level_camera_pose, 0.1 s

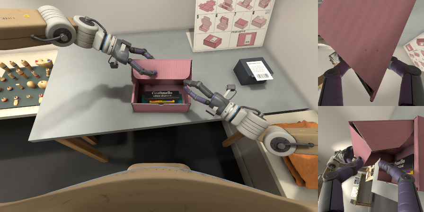R 101 409 318, -76 3 65, 17 98 14, 28, tips 0 -23 146, 0 22 147. L -20 380 385, 85 53 -4, 1 7 100, 40, tips 0 28 146, 0 -28 147. Base. Head 0 60. Camera 565, 0 87 50, 100 0 0
R525602329424503565517598514028t500500500i500500500 L495595346585553496501507600040t500500500i500500500 B500500500 E500500

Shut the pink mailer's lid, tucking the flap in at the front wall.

R532601330426523564515597482028 L495596345585553498501502600025t500500499i500505499 E500499
